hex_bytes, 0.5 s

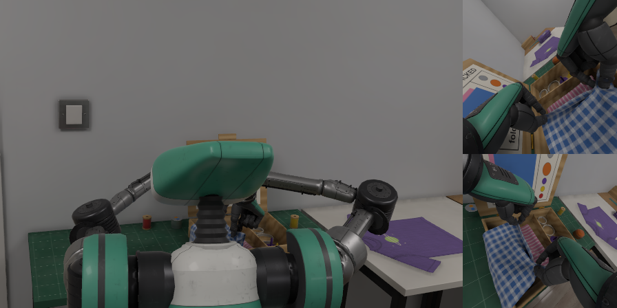R 58 632 1375, -25 97 -4, 53 17 83, 0, tips 15 41 123, 16 57 124, 7 44 63, -11 42 56, -22 42 51. L 19 629 1499, 17 98 12, -89 21 -40, 0, tips 14 -34 125, 17 -48 124, 7 -45 63, -10 -43 56, -22 -42 51. Base. Camera 1502, 2 28 96, 100 -8 0

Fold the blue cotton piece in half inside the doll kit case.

64EA249B97E47F87FAFFF80080080080080080080080080080080080080080080081165DAC17FD7EB7EEFFF800800800800800800800800800800800800800800800800800800
